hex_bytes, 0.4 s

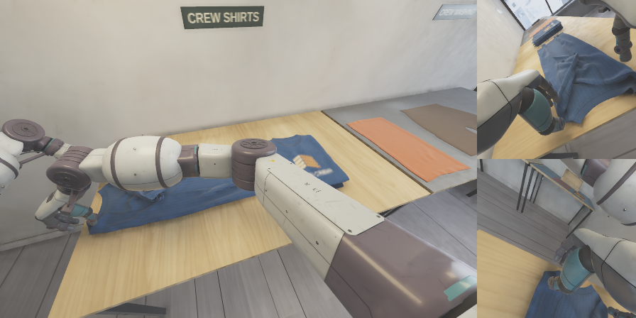R -515 517 221, -1 100 -1, -98 -1 -21, 40, tips 21 28 153, 30 88 155, 6 88 155. L -568 526 420, 0 100 0, -96 0 -28, 40, tips 21 -28 153, 30 -88 155, 6 -88 155. Base. Head -5 45. Camera 589, 0 71 71, 100 0 0

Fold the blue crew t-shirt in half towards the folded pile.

7F57FC8A7800800800AA28008008008008008008008008008118048A7800800800AAD800800800800800800800800800800800800800800
